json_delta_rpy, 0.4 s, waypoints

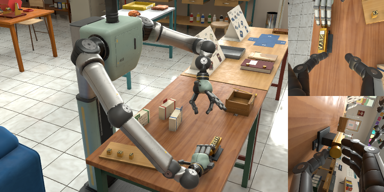R 637 -128 859, -4 99 -16, -27 14 95, 26, tips 0 -24 145, 23 20 147, 0 21 147, -23 20 147. L 539 14 976, 24 -52 -82, -97 -5 -26, 38, tips 0 29 145, 23 -103 129, 0 -27 147, -23 -102 129. Base. Camera 1003 -1197 1714, -49 75 -46, 85 53 -3

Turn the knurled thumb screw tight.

{"right": {"position": {"x": -0.1, "y": 0.8, "z": 0.0}, "rotation": {"roll": -0.8, "pitch": 13.3, "yaw": -2.3}, "grip": 0.07, "thumb": {"thumb_x": 0.0, "thumb_y": 18.5, "thumb_z": -7.1}, "index": {"index_x": 0.0, "index_y": -7.5, "index_z": -3.2}, "middle": {"middle_x": 0.0, "middle_y": -8.1, "middle_z": -3.0}, "ring": {"ring_x": 0.0, "ring_y": -7.5, "ring_z": -3.2}}, "left": {"position": {"x": 0.0, "y": 0.3, "z": -0.3}, "thumb": {"thumb_x": 0.0, "thumb_y": -0.1, "thumb_z": 0.2}, "index": {"index_x": 0.0, "index_y": 0.4, "index_z": 0.3}, "middle": {"middle_x": 0.0, "middle_y": -0.1, "middle_z": -0.1}}, "base": {"forward": -0.1, "left": -0.1, "turn_left": 0.0}}
